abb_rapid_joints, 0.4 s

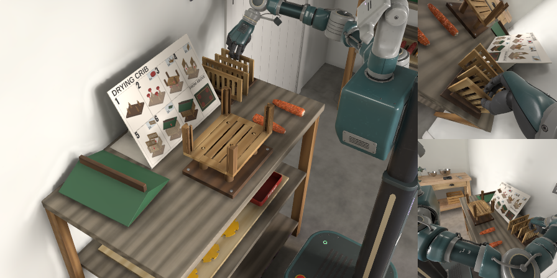R joints 79 42 -70 57 111 -78 -85, 664 -228 929, 21 1 -98, -2 100 0, 6, tips 16 38 124, 22 59 124, 4 58 122, -10 40 66, -22 39 60. Torso joints 645. Base. Camera -251 1228 2063, 43 -59 -68, -81 -58 -2
MoveAbsJ [78.5,42.1,-69.7,56.7,110.6,-78.2,-84.8], vmax, fine, tool0;
g_MoveTo 5.7;
Set_thumb [15.8,37.6,123.8];
Set_index [21.9,58.7,123.7];
Set_middle [4.1,58.1,122.5];
Set_ring [-9.8,40.0,66.4];
Set_little [-21.5,39.3,59.8];
Set_torso [644.5];
Set_base [0.0,0.0,0.0];

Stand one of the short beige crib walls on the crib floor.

MoveAbsJ [79.4,42.2,-69.4,56.9,110.6,-79.1,-84.2], vmax, fine, tool0;
g_MoveTo 0.0;
Set_thumb [15.9,48.6,120.9];
Set_index [20.4,54.2,122.8];
Set_middle [4.1,53.1,120.5];
Set_ring [-10.0,40.6,65.9];
Set_little [-21.4,39.2,59.4];
Set_base [-0.1,0.1,0.0];
